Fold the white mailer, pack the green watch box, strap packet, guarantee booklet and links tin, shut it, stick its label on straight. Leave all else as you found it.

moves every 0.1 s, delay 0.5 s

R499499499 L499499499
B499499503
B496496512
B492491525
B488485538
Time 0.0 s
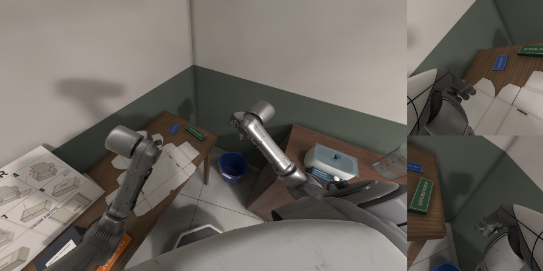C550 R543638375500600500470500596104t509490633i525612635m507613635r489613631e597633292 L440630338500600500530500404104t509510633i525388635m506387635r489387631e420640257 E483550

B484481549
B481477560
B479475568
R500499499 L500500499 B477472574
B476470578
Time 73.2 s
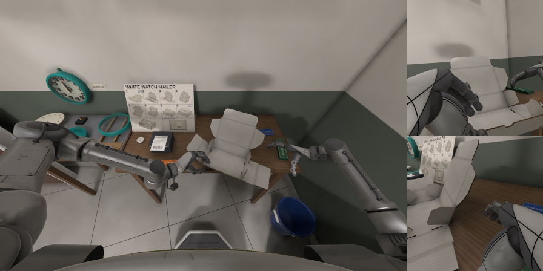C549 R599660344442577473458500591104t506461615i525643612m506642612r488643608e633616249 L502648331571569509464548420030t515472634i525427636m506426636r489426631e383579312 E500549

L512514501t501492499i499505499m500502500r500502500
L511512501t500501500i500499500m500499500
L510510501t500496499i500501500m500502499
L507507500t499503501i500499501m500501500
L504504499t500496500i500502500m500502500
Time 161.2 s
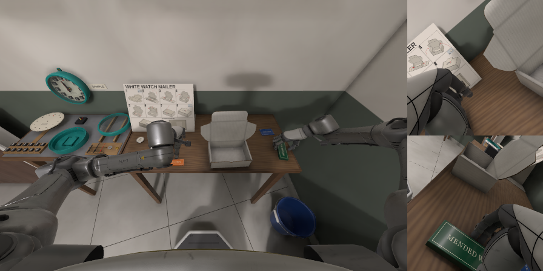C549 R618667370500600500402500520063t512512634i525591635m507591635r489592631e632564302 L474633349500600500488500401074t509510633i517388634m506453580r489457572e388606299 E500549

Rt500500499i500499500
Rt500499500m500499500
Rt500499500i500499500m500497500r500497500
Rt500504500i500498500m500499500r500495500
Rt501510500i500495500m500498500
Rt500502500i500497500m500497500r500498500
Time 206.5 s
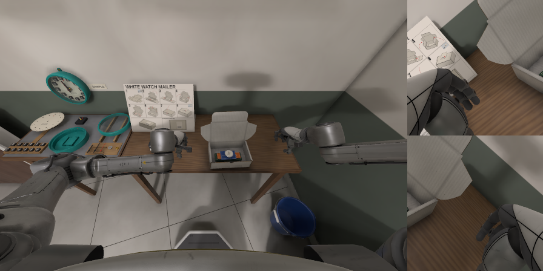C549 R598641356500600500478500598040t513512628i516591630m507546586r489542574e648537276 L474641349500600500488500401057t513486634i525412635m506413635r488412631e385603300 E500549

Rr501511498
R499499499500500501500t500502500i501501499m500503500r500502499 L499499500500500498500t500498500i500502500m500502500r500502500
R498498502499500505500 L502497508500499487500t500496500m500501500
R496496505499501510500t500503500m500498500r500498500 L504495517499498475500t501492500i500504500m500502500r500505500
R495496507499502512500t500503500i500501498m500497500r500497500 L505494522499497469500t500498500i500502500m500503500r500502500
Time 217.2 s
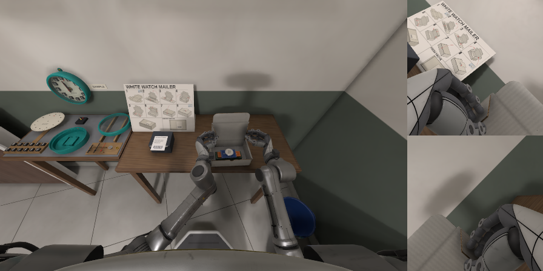C549 R557633367425517564565500576016t516535633i525568634m506567635r488564631e572649231 L515633365567517572573500432013t516463633i525432635m506435634r489437631e448649247 E500549

R518499506500480499500m500501500 L479499504500519500500t500501500i500500501m500498500r500498500e436489526
R518498507500482499500t500498500i501502501r500503500 L480499505500518500500t499504500i500497501m500496500r500495500
R515498507500485500500t500498500 L482499505500514501500r500497500
R511497506500488499500 L484498504500512501500i500498500
R511497506499489499500 L485497505500511501500
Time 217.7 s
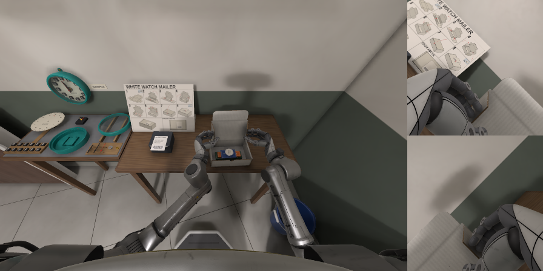C549 R558632367418517554555500583030t515529634i524575635m506575635r488573631e591645233 L513633365576517563563500423026t515470634i524427634m506428635r489428631e438649250 E500549

R514498508499490498500t500498500i499501500m500501501r500502500 L484497506500511501500t500502500i500499500m500498500r500498500
R522497510499490497500 L482497508499511502500
R521496509499489497500m500501500 L481498507499510502500
R515495506499491498500 L483497506500508501500t500501500
R508497502500493499500 L488497503500506501500
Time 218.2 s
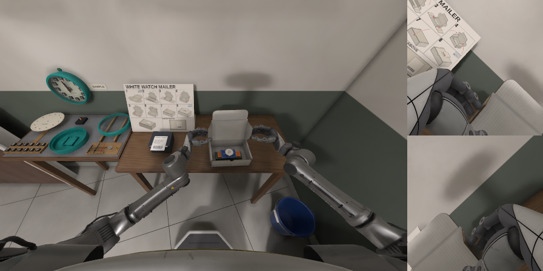C549 R565632369406517529529499596035t514526634i525576636m506576635r488577631e635613248 L505632366591518539539500408034t515474634i525424635m506424635r489424631e411642261 E500549

R503499499500496499500
R500499499
hold
hold
hold
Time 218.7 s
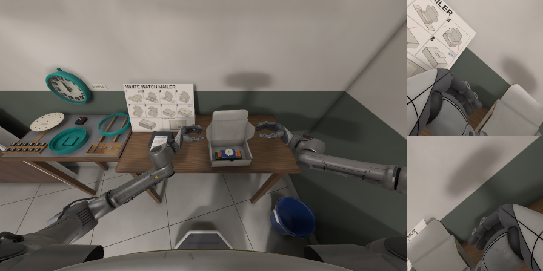C549 R575631373403520512512500599037t514524634i524577636m506577635r488579631e647577272 L497632369596520522522500402037t514476634i525423635m506422635r489422631e394631270 E500549

hold
R498499499 L498499499
hold
R498499499
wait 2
R498498501500499500500 L500499501500502500500t500501500i500499500
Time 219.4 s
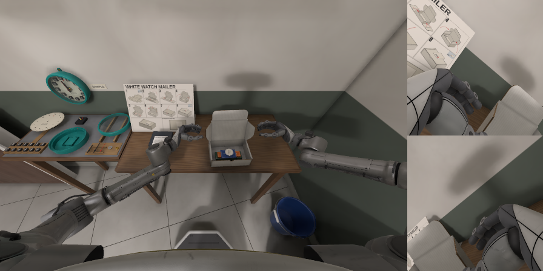C549 R576631373403521508509500600037t514524634i524577636m506577635r488579631e647575274 L495631369596521519519500402037t514476634i525423635m506422635r489422631e392629272 E500549

R494497510500493499500t500498500i500502500m500502500r501501500 L505498511500508501500t500502500i500498500m500499500r500498500
R489496519500487498500i500501500m500501500 L509497521500514502500m500498500
R487498524500483497500t499497500i500503500m500503500r500503500 L510499527500517503500t500503500i500497500m500497500r500497500
R487500522500483497500t500499500i500501500m500501500r500501500 L509500525500517502500t500502500i500498500m500498500r500499500
R486499515500485498500t500498500i500503500m500503500r500502500 L511499518500515501500t500502500i500498500m500498500r500498500
R485498508500487499500t500499500i500501500m500501500 L513498509500513501500
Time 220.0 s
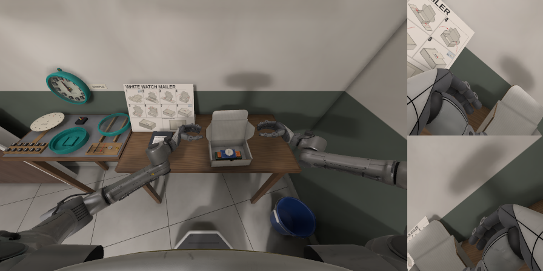C549 R574630375402521505505500600038t514524634i524578636m506578635r488579631e645575278 L496631371597521515515500401038t514477634i525422635m506422635r489421631e391626277 E500549

R484498501500490500500t500498500i500502500m500502500r500502500 L515498502500510501500t500501500i500499500
R483498497501493500500i501500500m500500501r500501500 L516498498500507501500t500499500
R484498495m500500501 L515498496
R486498494t500501500i500499500m500498500r500498500 L513498495t500499500i500502500m500502500r500502500
R487499494500502500500t501507499i499496499r500497500 L512498495500498500500t501493500i500504500r500505500
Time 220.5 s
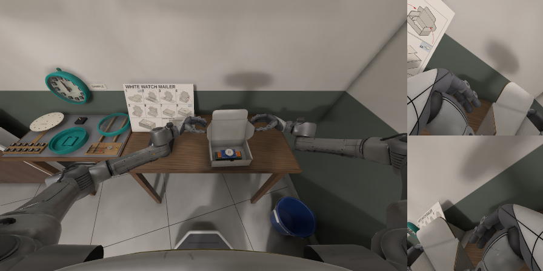C549 R569631383405524480479500598044t514521634i524581636m506581635r489581631e636573294 L502631379597523490489500401045t514480634i525419635m506419635r489419632e391614294 E500549

R489499495500504500500t501517497i499491498m500495498r500494500 L511498496500496500500t501491499r500506500
R489499496500506500500t503528493i499485497m500492498 L510499497501494500500t501491499i500504500
R489499497500507500500t503532490i499483496m500491497r500495500 L510500497501493500500t500492499i500505499m500503500r500504500
R488500497500507500500t500519495i499487497m500495499 L510501498500493500500t500493499i500505499
R488501498500507500500t499512497i499484496m500494499r500496500 L509501500500493500500t500493499i500505499m500504499r500503500
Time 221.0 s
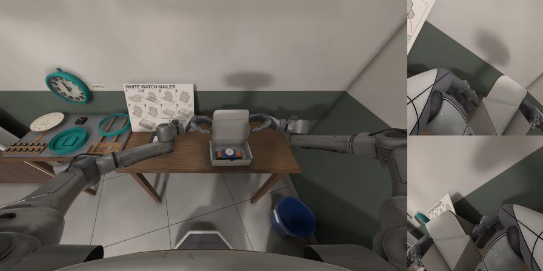C549 R561631381407524473472500596045t513519634i525580636m506580636r489581631e632574299 L510631379595524482482500402046t513481634i525419636m506420635r489420632e396610301 E500549

R489502499500507500500t498508498i499484496m500494500r500494500 L508501501500493500500t500495500i500502500m500502500r500503500
R491501499500505500500t498510497i499485496m500493499r500494500 L505501501500494499500t500497500i500502500m500502500
Rt498512496i499488496m500494499r500494500 L502500500t500497499m500502500r500502500
Rt497509497i499492498m500497500r500495500 Lt500496499i500502500m500503500r500502500
R499499499t496503500i499495499m500499501r500496500 L499499499t500496499i500502500r500502500
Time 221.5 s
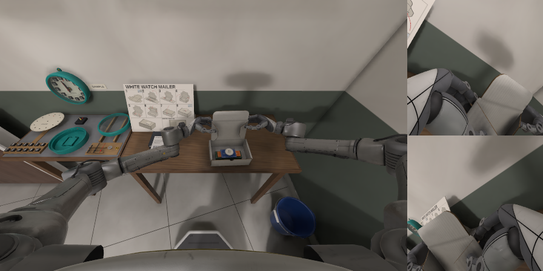C549 R556631381404524484483500599009t518544629i524568633m506571633r489574631e635576294 L515631379597525493493500400031t515471633i525426635m506423635r489426631e400616298 E500549

R499499499t496503500i499494499m500500501r500497500 Lt500497500r500502500
Rt496504499i499492498m500499500r500497500 L499499499t500497500i500502500m500501500
Rt496506498i499491498m500498500r500497500 Lt500497500m500501500r500502500
Rt495506498m500498500 Lt500496500i500502500m500502500
Rt495505498 Lt500496499r500502500
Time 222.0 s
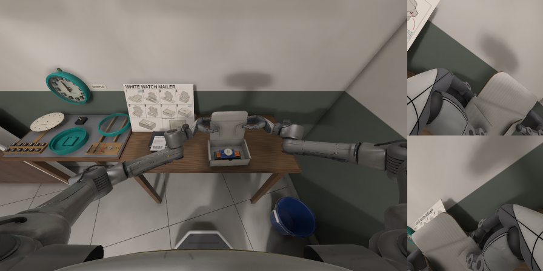C549 R554631382404524488488500599002t518545630i525564633m506563632r489566631e636578293 L517632379597524498498500400026t515469633i525428635m506426635r489429631e403620297 E500549

Rt494499501i500496499m500501501r500499500 Lt500496499i500502500m500502500r500502500
R496501498500501500500t495497501i500498499 L500498500500499500500t500503501i500498501m500500501r500499500
R495502498500502500500t497498501i500499500 L502498501500498500500i500500501m500501501r500499500
R493503499501503500500t500502499m500499500 L504500501500497500500t499500500m501500500r500501500
R493503500501504500500t501505498m500498499 L504502501500496500500t501487496i499507498m500504498
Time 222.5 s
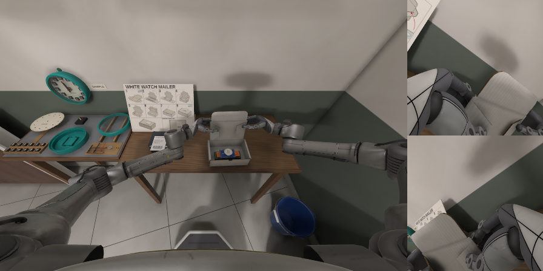C549 R555631382404524488488500599002t518544631i525563634m507562633r489562631e636577293 L517632379597524498498500400022t516467634i525431635m506429635r489432631e403620296 E500549

R493503500500504500500 L504503501500496500500t503474491i499513495m500507497
R494503500 L503504501500497500500t504465485i498519492m499510496r500501500
R495503500500502499500 L503502501500498500500t502472488i498517493
R496502500 L502502501t501477489i498519492m500506498r500502500
Ri499497499 Lt501477489i498521491r500503500
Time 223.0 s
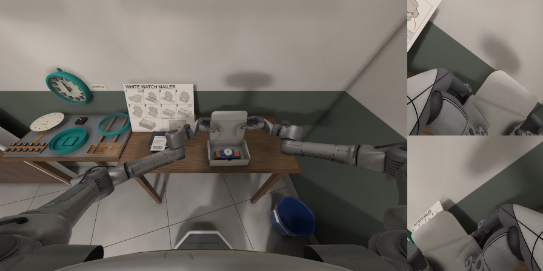C549 R553632382403524492492500600006t517541632i525565635m507562634r489561631e636580291 L518632380597524502502500400020t516467634i524432635m507430635r489433631e405622296 E500549

Rt501503500i499496499 Lt501478490i498521492m500506498r500503500
Rt499501501i499495499m500501501r500499500 Lt501477490
Rt501514495i499488496m500497500 Lt501477489i496522491
Rt503527486i498481492m499493497 Lt500476489
Rt503530484i497480491m499492496 Lt500476489m500506497
